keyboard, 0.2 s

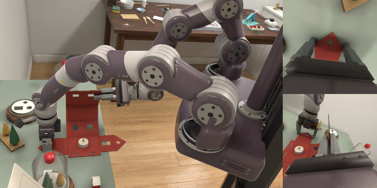R -79 626 849, -98 15 -12, -19 -58 79, 11. L -233 788 721, 0 100 0, -23 0 97, 86. Base. Camera 800, 8 57 82, 99 -15 0

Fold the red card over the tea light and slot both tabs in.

R> d5 f1 s20 i9 q3 j6 x1 L> x10
